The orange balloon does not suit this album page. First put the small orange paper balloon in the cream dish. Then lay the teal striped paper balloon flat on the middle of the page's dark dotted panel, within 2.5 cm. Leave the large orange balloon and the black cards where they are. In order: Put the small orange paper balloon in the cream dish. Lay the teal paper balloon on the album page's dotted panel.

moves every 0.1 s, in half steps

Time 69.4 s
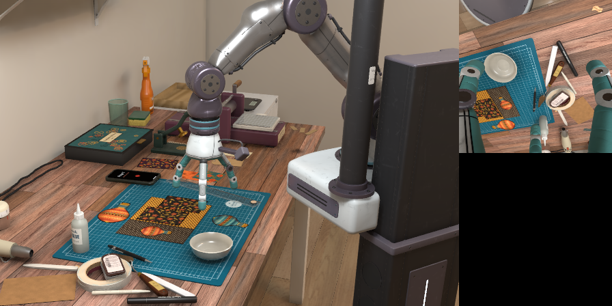C520 R490630544501600500412501452119t500431623i559534623m441534623e535540561

R501500501t500501500i499500500m501500500
R495506514500492500500t500512500i490494500m510494500
R484518534499478501500
R477528547499468501500t500510499i491495499m509495499
R475532551500464500500t500506499i491495499m509495499
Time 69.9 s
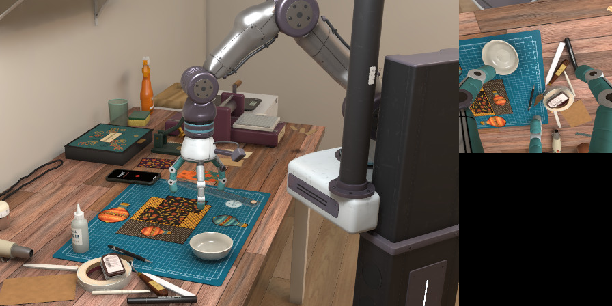C520 R487634551501600500422501437097t500444623i548528623m452528623e532541563

R473532551500464500500t500506500i490494500m510494500
R473532551499464501500t500505500i489494500m511494500
R474532553500464503500t500506500i490494500m510494500
R474532553500464503500t500507500i496498500m504498500
R474532553500464500500t500508500i496498500m504498500
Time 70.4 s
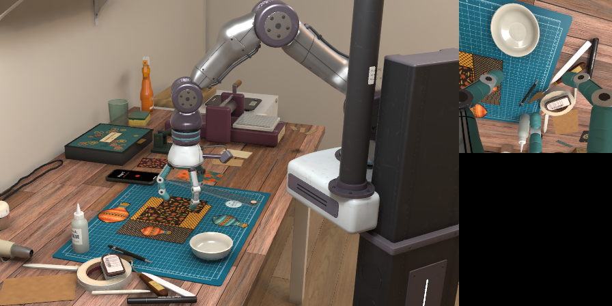C520 R479644565500600500447500415072t500454623i535520623m465520623e524548570

R474532553500464500500t500509500
R473534551500464503500t500500501i494497499m506497499
R474534550500464503500t500509499i484491497m516491497
R475534551501464501500t500505499i495497499m505497499
R475534551501464501500t500512498i492495498m508495498
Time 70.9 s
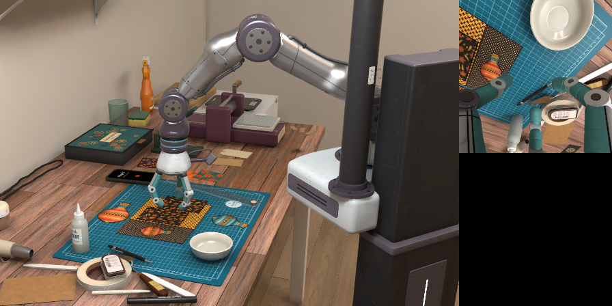C520 R472653579499600500479500402049t500464622i525514622m475514622e517557578

R475536551501466501500t500498501i508505502m492505502
R474540550501466501500t500496501
R473542551501464501500
R473542551500464503500i504502500m496502500
R475544551500464503500
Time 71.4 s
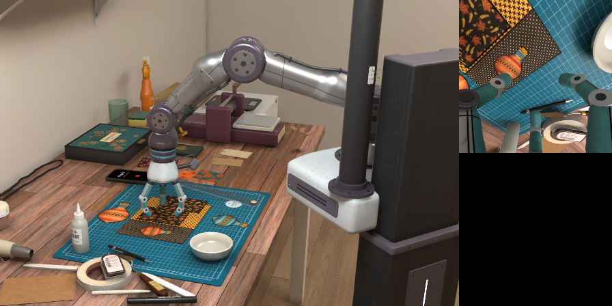C520 R464664592499600500512500401062t500462623i533519623m467519623e511570586

R475546551501464501500
R478542546501468501500
R481538537500472503500
R489526526500482503500
hold
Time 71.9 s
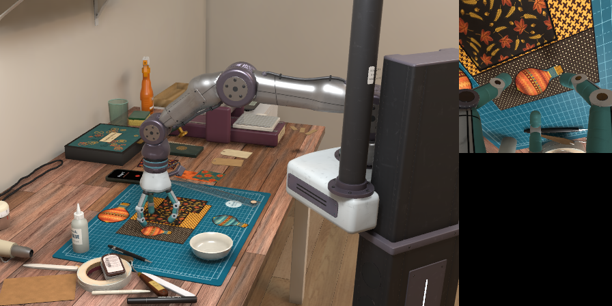C520 R459674602498600501536501407063t500462623i533519623m467519623e508586592

hold
hold
R503498500500500500500
R501502499
R501518496
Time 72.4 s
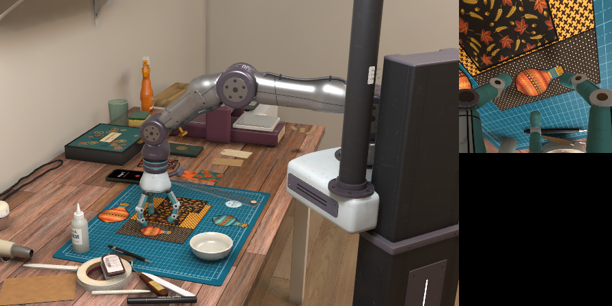C520 R459675602498600501536501407063t500462623i533519623m467519623e508586592

R504530493
R504532493
R503524497
R501512499
hold
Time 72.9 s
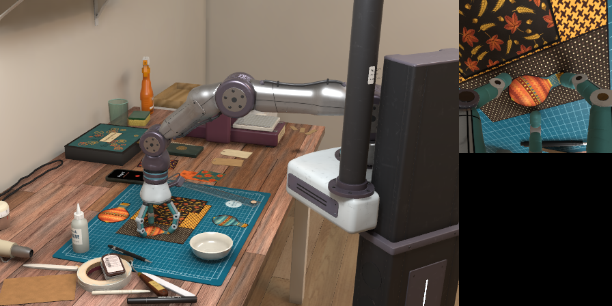C520 R459681601498600500536501407063t500462623i533519623m467519623e508592592

R503502500
hold
R504502499
R511502497500502503500i500500501
R518500495500506503500
R525500491500508500500
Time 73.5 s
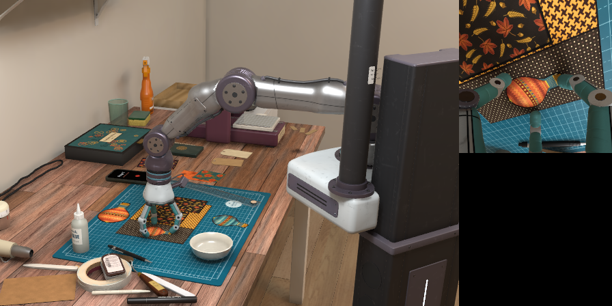C520 R461681600497600501533501406061t500462623i530518623m467519623e508589592

R531502488500510500500i503502501
R534502488500510500500i504502501
R537502488500510500500i505503501
R535502489500510500500i506503501
R534502491500508500500i507504502
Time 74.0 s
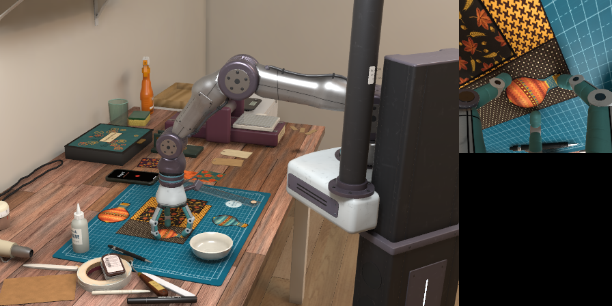C520 R469681597498600501525501403061t500462623i530517623m467519623e509581591

R530502492
R523504494500502500500i507504501
R514504497i507504501
hold
R499504501
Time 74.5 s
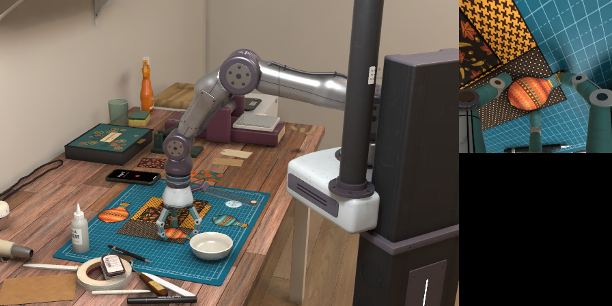C520 R473681596498600500523501403064t500462623i534520623m467519623e509578590

R493504504
R490504504
R492504503i502501501
Ri499499500
Ri496498500
Ri495497500
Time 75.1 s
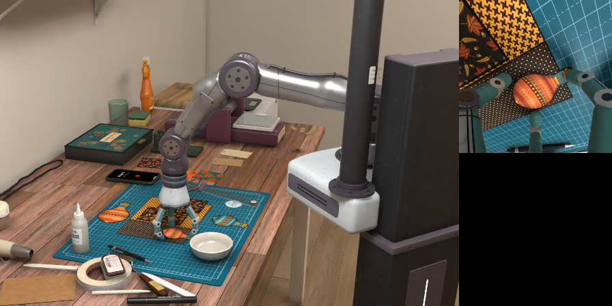C520 R471681596499600500523501403068t500462623i539523623m467519623e509580590

Ri493496500
R500504503i493496500
Ri492496500
Ri492496500
hold
Ri493496501
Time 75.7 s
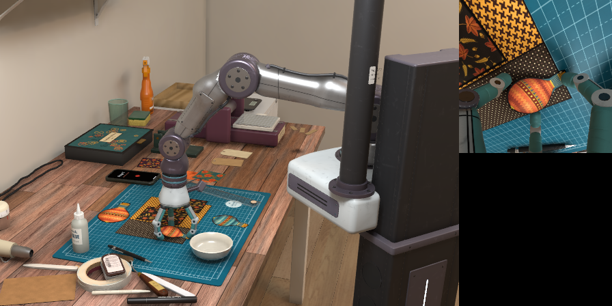C520 R471681597499600500523501403063t500462623i534519623m467519623e509580590

hold
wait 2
R501502501
hold
R503502500i498499500
hold
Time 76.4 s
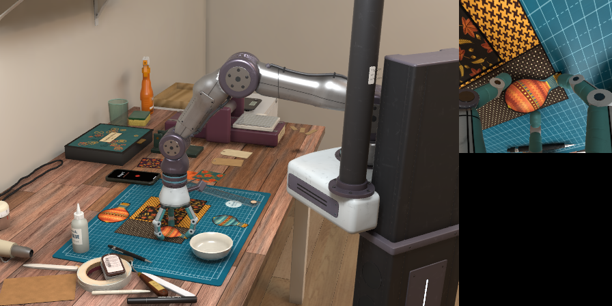C520 R471681596499600500523501403061t500462623i531518623m467519623e509580590

hold
R501504501i500500501
hold
R501504501i501501501
hold
Ri502501500
Ri502501500
Rt500502500i500500501m502499500
Ri498499500
Ri499500501m501499500
Rt500502500i498499500m502499500
R501504501
hold
Rt500502499i497498500m503499499
Rm503499500
hold
Rt500502500
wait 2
R501492501
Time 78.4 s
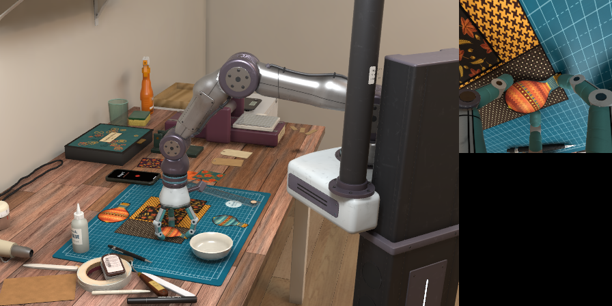C520 R471681596498600500523501403058t500464623i530518622m468518623e509580590

R501474501
R506448497
R514428491
R522426483t500502500
R526432476
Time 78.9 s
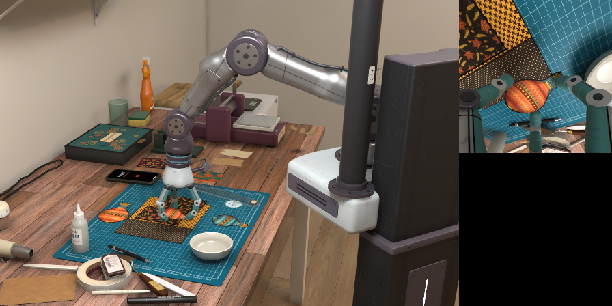C520 R474666594498600501523501403056t500464623i528516623m468518623e513567589

R521456481500500500500m503498499
R510482493
hold
hold
hold
hold
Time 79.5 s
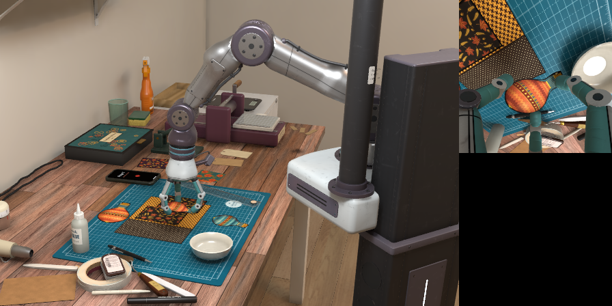C520 R475662592498600500523501403056t500464623i528516623m469518623e515561587

hold
R503498500
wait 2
R525500480
R549502455499500499500
R563504438500500497500
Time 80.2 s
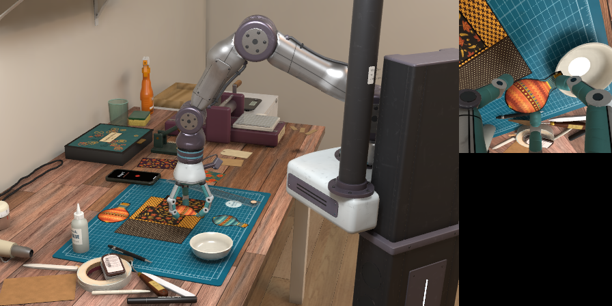C520 R482662586498600500523501403056t500464623i528516623m469518623e517558584

R565508432500500497500
R558526440500500497500
R546544455
R529550473
R515542487
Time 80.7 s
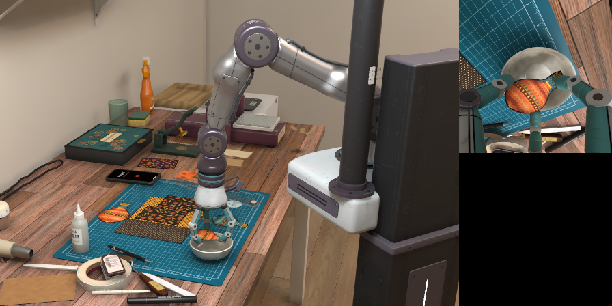C520 R494671573500600500523500403056t500464623i528516623m469518623e516559575

R507524496
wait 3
Rm502499500
Rt500501500i502501501m500500501
Rt500498500i504502501m499501501
Ri505503500m498501500
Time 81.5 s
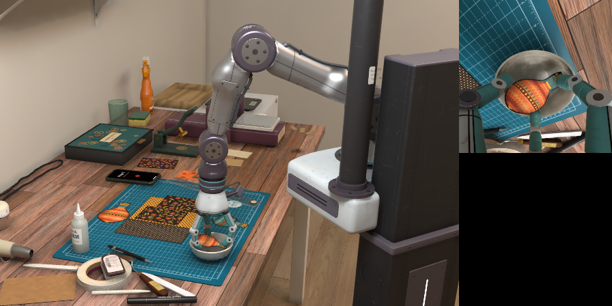C520 R494673573500600500523500403059t500463623i530517623m468519624e515562574

Rt500498500
Ri502501500
hold
hold
R506486517500502500500t500498500i502501500m498501500
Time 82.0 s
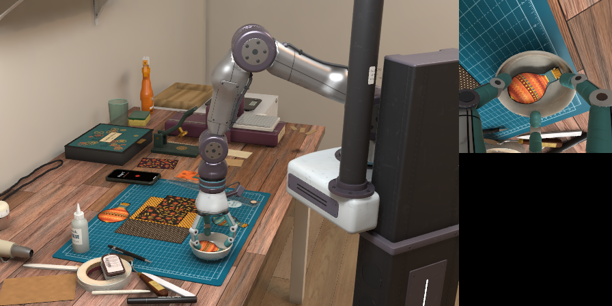C520 R494673573500600500523500403063t500462623i533519623m467519623e515562574

R512472537500504500500t500491500i508505500m492504500
R517474558500508503500
R521482573500510503500
R523490586500510503500
R524496593500512503500
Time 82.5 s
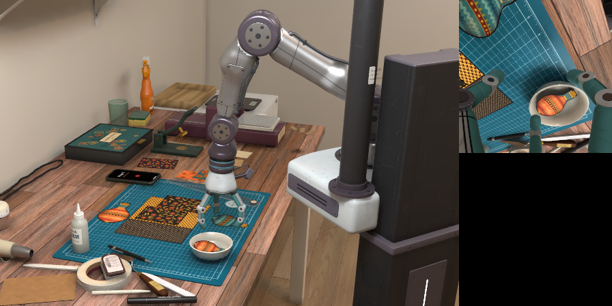C520 R498668589498600500516501401080t500453623i541523623m460523623e518556586

R526504594501512504500
R526508591501512504500
R524516582501510501500
R521522570501508501500
R515524553501508501500
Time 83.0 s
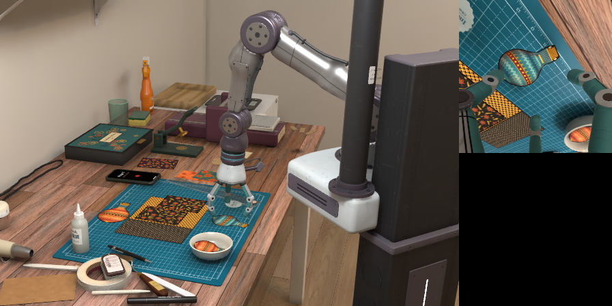C520 R505672612496600502505502400080t500453623i541524623m459523623e522558604

R512524537501506501500
R506516520
hold
hold
hold
R501514501
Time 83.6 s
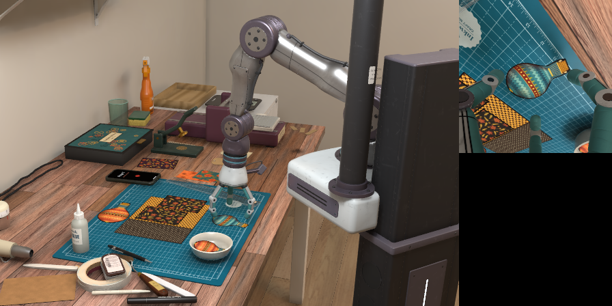C520 R505675616495600503503503400080t500453623i541524623m459523623e522562608

R500528503
R500530503
R501522501
R501512501
R503504500
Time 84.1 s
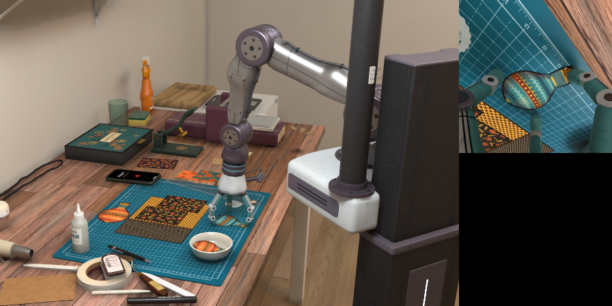C520 R505681616496600502503503400081t500453623i541524623m459523623e520567609

hold
hold
R506502491501494501500
R511500483501486501500
R514500477501480501500
R514500474501476501500i502501501
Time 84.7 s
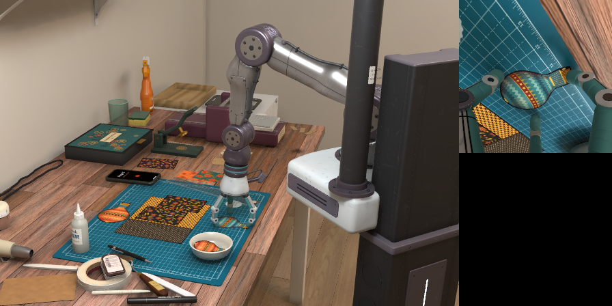C520 R507680613496600502512503401080t500453623i540523623m459523623e519566608

R515502476501476501500
R517502477501480501500i502501501
R520504483501488501500i503502501
R521504490
R515502495500498500500i501501500
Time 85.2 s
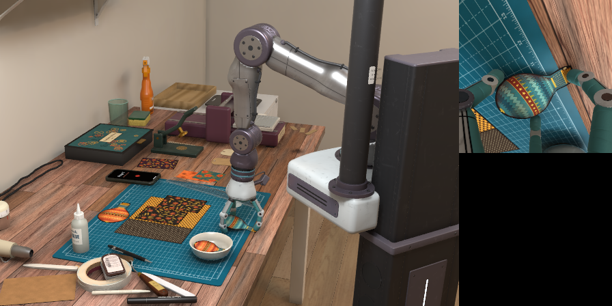C520 R511681608495600502526504404080t500453623i540523624m459523623e518566605

R507502498
hold
Ri502501500
Ri503501500
R503502500
hold
R507502498i503502500
R510502498
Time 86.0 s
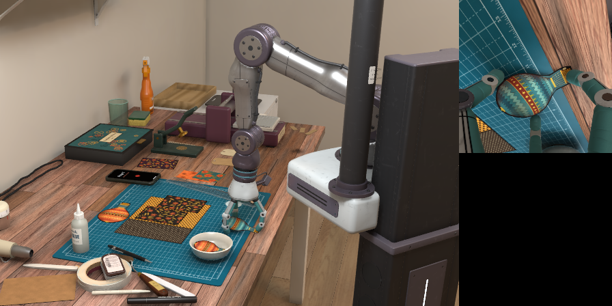C520 R512681608495600502527503404080t500453623i540523623m459523623e518566605

hold
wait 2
R504502499i504502500
R507502498
hold
hold
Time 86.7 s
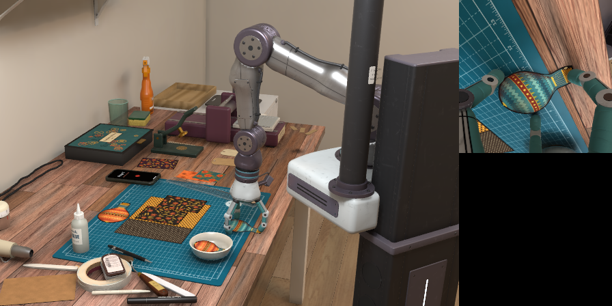C520 R513681608496600502527503404081t500453623i541524623m459523623e518566606

hold
R499502501
R496502501
hold
Ri501500501
Ri500500501
Ri499500501
R501502501
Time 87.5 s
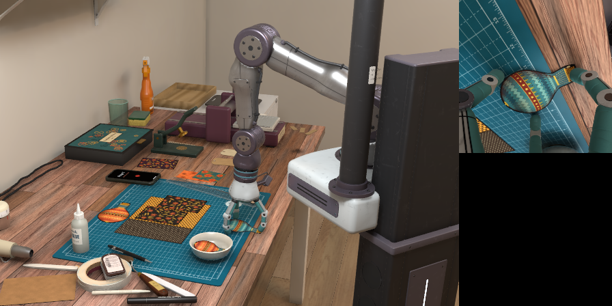C520 R512681608496600502527503404082t500453623i543525623m459523623e518566605

R499502501i498499501
R497502503
Ri497498500
Ri496498500
Ri495497500
hold
R500502500i495497501
R503502500
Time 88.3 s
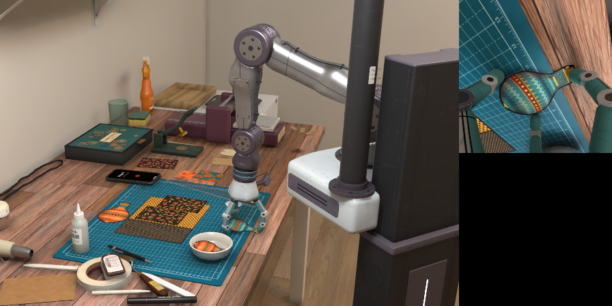C520 R512681608496600502527503404082t500453623i542524623m459523623e518566606

R504502499
R503502500
hold
hold
R503502500t500504500i494496500m504498500
R506502500i495497500
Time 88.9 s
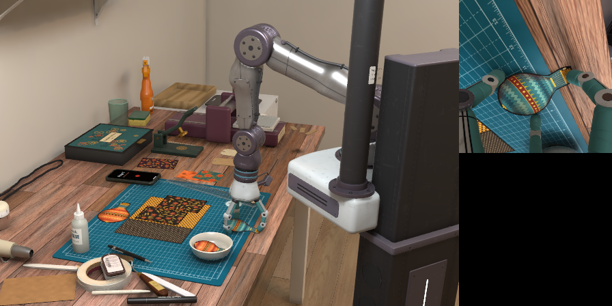C520 R513681608496600502527503404077t500455623i539522623m461523623e518566606

Ri496498500m504498500
R503502500t500502500
Rt500500499i497498500m502499500
Rt500501500i496498500m502499500
Rm503499500
hold
Rt500501500i497498501
Rt500501500m502499500
Rt500500499i499499501m501500500
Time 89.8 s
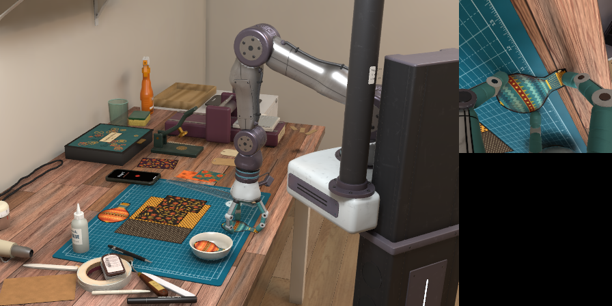C520 R513681608496600502527503404068t500458623i535520623m466520623e518566606

R497502503t500497500i502501500m497502500
R494502503t500495500i505503500m494503500
R494502503t500495500i505503500m494503500
Rt500497500i504503501
Ri504502501
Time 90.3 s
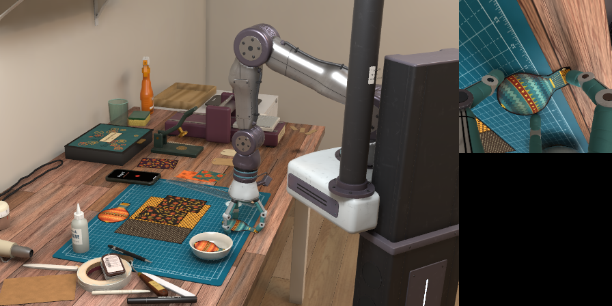C520 R512681608496600502527503404079t500453623i539523623m460523623e518566606

hold
Ri504502501
hold
R499502501
R496502501i505503500
R494502503
R494502503
